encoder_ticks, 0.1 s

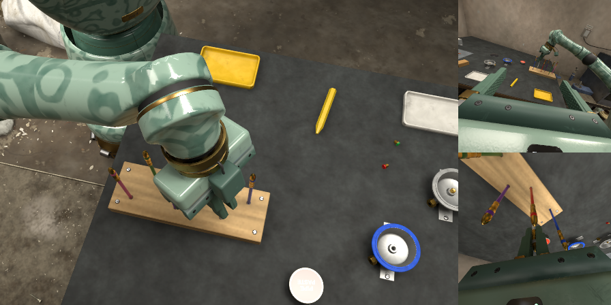R joints 129 20 -92 59 127 -105 63, 736 -151 107, 28 5 -96, -17 98 0, 7. L joints -47 72 100 141 141 -36 173, 454 259 241, 67 -74 -10, -74 -67 6, 110. Torso joints 104. Camera 861 -238 627, -32 24 -92, 60 80 0
3517,2275,1001,2725,3491,848,2766,7,1511,2872,3187,3653,3648,1644,4016,110,104

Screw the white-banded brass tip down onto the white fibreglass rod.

3561,2223,902,2688,3524,823,3132,4,1511,2872,3187,3653,3649,1644,4016,110,104
